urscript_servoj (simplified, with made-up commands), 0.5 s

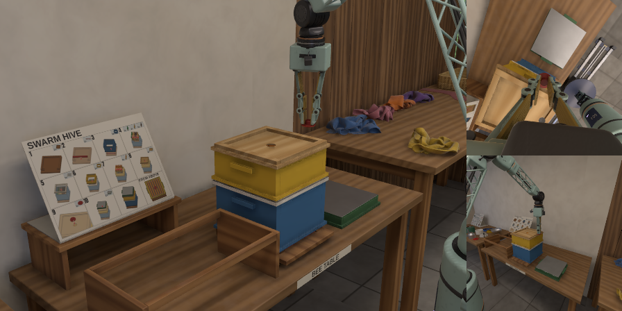R joints 14 23 103 -1 53 55, 714 -178 390, 0 -2 -100, -93 -38 0, 20. Torso joints 85. Base. Camera -290 1264 874, 64 -69 -34, -73 -68 -1
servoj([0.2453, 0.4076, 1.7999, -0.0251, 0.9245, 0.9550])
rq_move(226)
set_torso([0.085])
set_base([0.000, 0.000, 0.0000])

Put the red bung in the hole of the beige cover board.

servoj([0.0687, 0.4013, 1.8025, -0.0030, 0.9384, 1.2679])
rq_move(255)
set_base([0.000, 0.000, -0.0002])
